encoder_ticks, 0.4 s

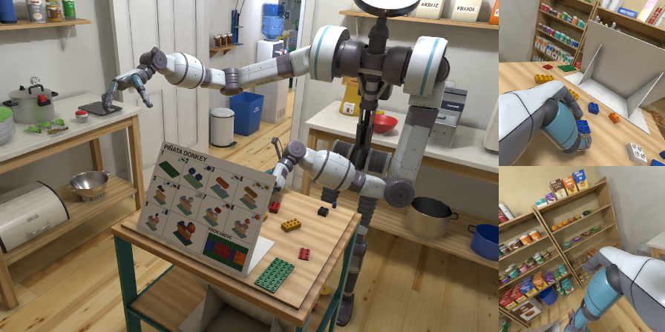R joints 14 65 22 88 83 -52 45, 680 -692 1201, 52 62 -59, 76 -64 0, 119, tips 21 -14 152, 30 130 154, 6 130 155. L joints 26 4 -66 108 -41 -80 129, 518 -248 899, 57 -59 -57, -72 -69 0, 25, tips 21 -27 153, 22 -90 154, 8 -54 93. Torso joints 546. Base. Camera 1573 311 1628, -78 -43 -45, -51 86 6
2207,2792,2293,3053,2994,1461,2557,119,21,-14,152,30,130,154,6,130,155,2339,2094,1294,3277,1579,1141,3517,25,21,-27,153,22,-90,154,8,-54,93,546,0,0,2048

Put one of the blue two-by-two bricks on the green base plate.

2207,2792,2294,3053,2995,1461,2556,119,21,-14,152,30,130,154,6,130,155,2337,2094,1295,3267,1577,1150,3524,17,22,-33,153,23,-86,154,8,-54,93,546,0,0,2048
